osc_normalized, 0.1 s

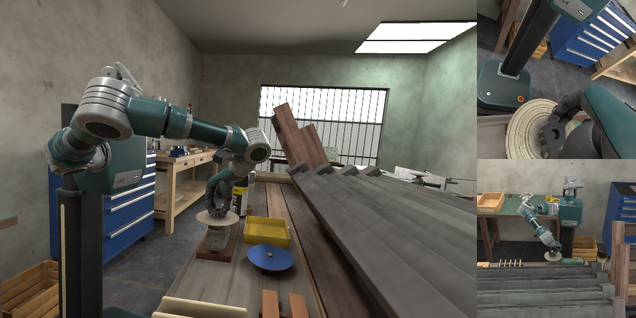R 511 -81 137, 1 0 -100, -89 46 -1, 30, tips 16 24 124, 24 69 126, 6 70 125, -9 40 61, -21 39 55. Base. Camera 712 -645 354, -26 96 -11, 96 27 7

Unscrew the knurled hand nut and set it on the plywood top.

[-0.001, -0.002, 0.002, -0.010, 0.002, 0.336, 0.68, 0.000, 0.000, 0.000, 0.000, 0.000, 0.000, 0.000, 0.000, 0.000, 0.000, -0.001, -0.006, -0.004, 0.002, -0.009, 0.000, 0.000, 0.000]
